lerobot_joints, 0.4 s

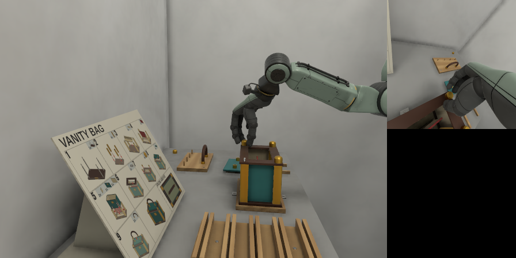R joints -25 14 98 -33 -94 58, 608 131 156, -1 0 -100, 75 -66 0, 30, tips 19 31 149, 31 80 150, 8 81 150, -13 50 74. Torso joints 784. Base. Camera 389 1086 373, 38 -91 -18, -92 -39 -1
{"j1.pos": -24.9, "j2.pos": 14.4, "j3.pos": 97.6, "j4.pos": -33.5, "j5.pos": -94.5, "j6.pos": 57.9, "grip.pos": 26, "thumb_x.pos": 19.2, "thumb_y.pos": 31.3, "thumb_z.pos": 148.6, "index_x.pos": 31.0, "index_y.pos": 80.1, "index_z.pos": 150.3, "middle_x.pos": 8.4, "middle_y.pos": 80.7, "middle_z.pos": 149.7, "ring_x.pos": -13.5, "ring_y.pos": 49.8, "ring_z.pos": 73.5, "t1.pos": 783.8, "forward.pos": 0.0, "left.pos": 0.0, "turn_left.pos": 0.0}

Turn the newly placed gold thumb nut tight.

{"j1.pos": -17.5, "j2.pos": 8.5, "j3.pos": 105.7, "j4.pos": -15.0, "j5.pos": -80.6, "j6.pos": 23.4, "grip.pos": 24, "thumb_x.pos": 19.8, "thumb_y.pos": 32.6, "thumb_z.pos": 148.7, "index_x.pos": 30.8, "index_y.pos": 79.5, "index_z.pos": 150.6, "middle_x.pos": 8.4, "middle_y.pos": 80.1, "middle_z.pos": 150.0, "ring_x.pos": -13.5, "ring_y.pos": 48.4, "ring_z.pos": 79.7, "t1.pos": 783.7, "forward.pos": 0.0, "left.pos": 0.0, "turn_left.pos": 0.0}
